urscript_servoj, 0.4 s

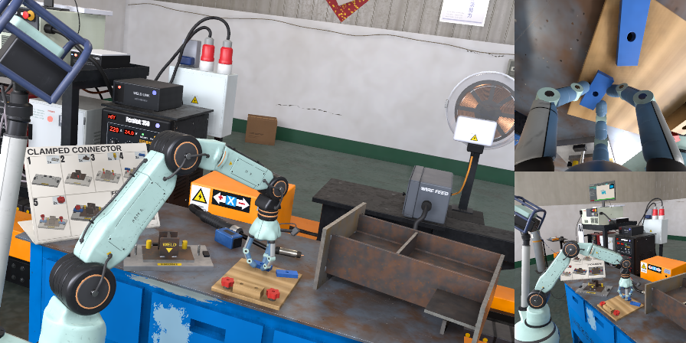R joints 30 24 82 6 65 154, 465 -261 927, 0 0 -100, -100 9 0, 27, tips 0 -27 147, 14 11 146, -16 11 145. Torso joints 155. Base. Camera -982 -718 1624, 91 32 -26, 36 -92 13
servoj([0.5177, 0.4107, 1.4291, 0.1065, 1.1328, 2.6813])
rq_move(207)
set_thumb([0.000, -0.027, 0.147])
set_index([0.014, 0.011, 0.146])
set_middle([-0.016, 0.011, 0.145])
set_torso([0.155])
set_base([0.000, 0.000, 0.0000])

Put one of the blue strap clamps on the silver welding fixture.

servoj([0.5230, 0.3934, 1.4025, 0.1054, 1.1767, 2.6808])
rq_move(237)
set_thumb([0.000, -0.017, 0.143])
set_index([0.009, 0.002, 0.142])
set_middle([-0.012, 0.005, 0.142])
set_base([0.000, 0.000, 0.0001])
